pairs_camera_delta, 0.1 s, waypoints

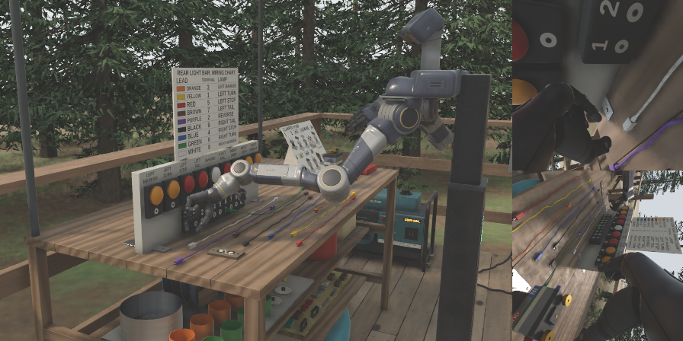R 461 -190 2258, -63 62 46, -46 18 -87, 96, tips 15 -12 123, 21 106 124, 4 106 125, -13 107 122, -28 104 102. L -199 182 1557, -28 85 -44, 91 9 -40, 13, tips 15 -27 124, 15 -67 125, 6 -43 74, -10 -40 66, -21 -39 60. Base. Camera 556, 0 -98 -20

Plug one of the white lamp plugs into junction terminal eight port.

R: position x=+0 y=+0 z=+0 rotation rx=+0.3 ry=-0.2 rz=-0.2 thumb thumb_x=+0 thumb_y=+0 thumb_z=+0 index index_x=+0 index_y=+0 index_z=+0 ring ring_x=+0 ring_y=+0 ring_z=+0 | L: position x=+0 y=+29 z=+6 rotation rx=-6.6 ry=+4.2 rz=+4.4 grip=+1 thumb thumb_x=+0 thumb_y=+0 thumb_z=+0 index index_x=+0 index_y=+1 index_z=+0 middle middle_x=+1 middle_y=+0 middle_z=+0 ring ring_x=+0 ring_y=+0 ring_z=+0 little little_x=+0 little_y=+0 little_z=+0 | base forward=+0 left=+0 turn_left=+0.0
